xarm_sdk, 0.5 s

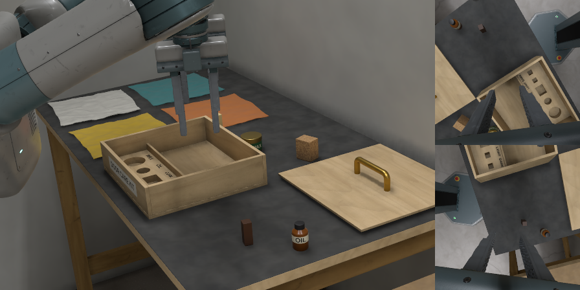R 460 -15 259, 0 0 -100, 100 1 0, 50. L 461 176 259, 0 0 -100, -100 0 0, 50. Base. Camera 510 -1282 741, -1 92 -38, 100 -2 -9
right.set_servo_cartesian([459.8, -14.8, 259.3, 179.9, -0.1, 90.3])
right.set_gripper_position(332)
left.set_servo_cartesian([460.7, 176.3, 258.5, 179.9, 0.0, -90.0])
left.set_gripper_position(332)
base.move(0.0, 0.0, 0.0)

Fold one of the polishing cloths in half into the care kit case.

right.set_servo_cartesian([459.2, -12.0, 259.5, 179.9, 0.0, 89.8])
left.set_servo_cartesian([460.0, 178.5, 258.4, 179.9, 0.0, -90.0])
base.move(-22.0, 80.8, 5.2)
